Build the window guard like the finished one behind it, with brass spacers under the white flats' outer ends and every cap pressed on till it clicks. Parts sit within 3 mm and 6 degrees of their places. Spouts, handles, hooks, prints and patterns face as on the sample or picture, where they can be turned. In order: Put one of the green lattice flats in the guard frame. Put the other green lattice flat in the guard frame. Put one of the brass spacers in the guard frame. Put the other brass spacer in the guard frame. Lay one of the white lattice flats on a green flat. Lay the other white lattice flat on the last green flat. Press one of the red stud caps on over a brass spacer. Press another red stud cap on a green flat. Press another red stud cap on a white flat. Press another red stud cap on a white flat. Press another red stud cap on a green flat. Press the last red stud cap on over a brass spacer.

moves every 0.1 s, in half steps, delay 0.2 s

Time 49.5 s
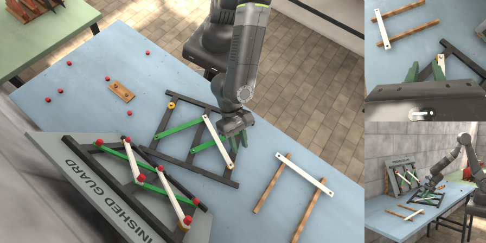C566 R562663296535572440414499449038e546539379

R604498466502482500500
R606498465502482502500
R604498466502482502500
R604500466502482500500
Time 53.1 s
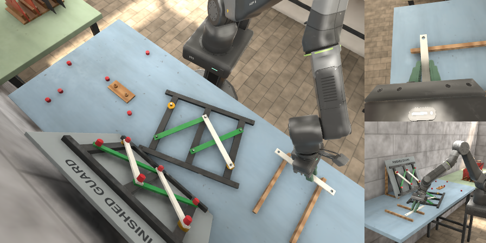C566 R617666276549576457434500425018e577553365

R399492542502512502500
R399496542502512500500
R397500542502512500500
R397500542502512502500
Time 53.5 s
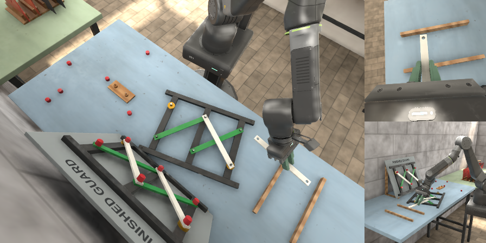C566 R595662285544576453427500431018e566545372

R399498542500512502500
R399498542500512502500
R397498542500512500500
R397500542500512500500
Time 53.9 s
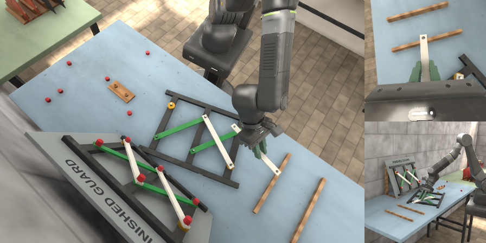C566 R573662293540577450421500438018e555540377

R397500542500512500500
R399498540500512500500
R399498542500512500500
R399502542500512500500
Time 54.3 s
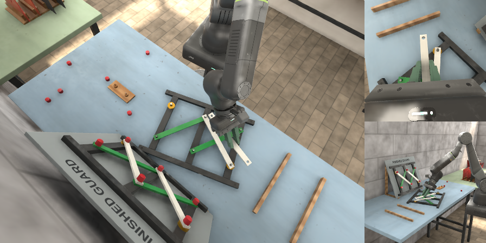C566 R551663302535577446416500446018e544537382

R399508542500512500500
R404512539500512500500
R421516533500512500500
R440520526500508502500
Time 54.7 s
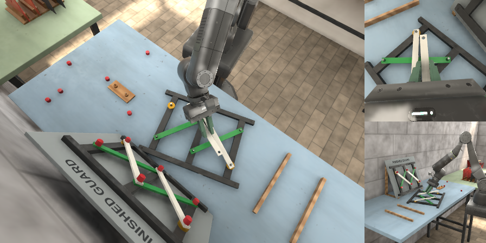C566 R528663311530576443411500454018e533536386

R467514516500504502500
hold
hold
hold
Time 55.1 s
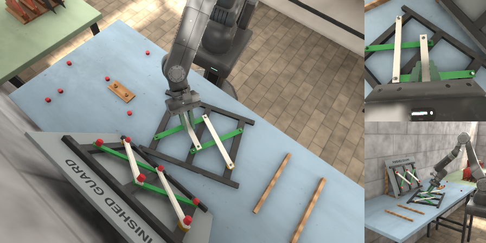C566 R515667317527576441409500459018e525538386

hold
hold
hold
R502498500
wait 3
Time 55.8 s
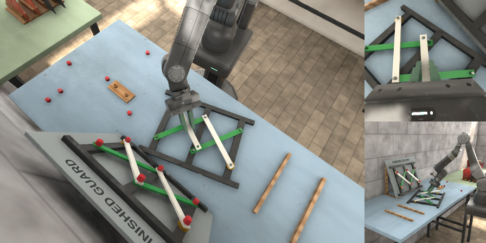C566 R515667316526576441409500459018e525538386

R488500496
R479502493
R481502493
R488504496
R496510499
